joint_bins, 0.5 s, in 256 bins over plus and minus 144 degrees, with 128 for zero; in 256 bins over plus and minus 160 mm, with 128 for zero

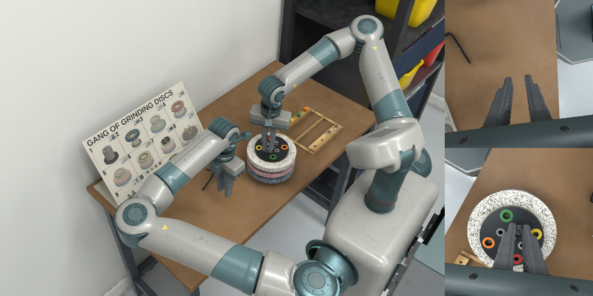R joints 120 42 -118 122 -74 73 141, 504 -206 132, 0 0 -100, 93 37 0, 12. L joints 95 23 -83 115 98 -96 -1, 493 39 147, 0 0 -100, -100 7 0, 22. Torso joints 661. Base. Camera -75 694 1275, 45 -51 -73, -77 -64 -2

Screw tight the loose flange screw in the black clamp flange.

129 128 126 128 128 127 140 1 128 128 128 128 128 128 128 43 128 128 128 128
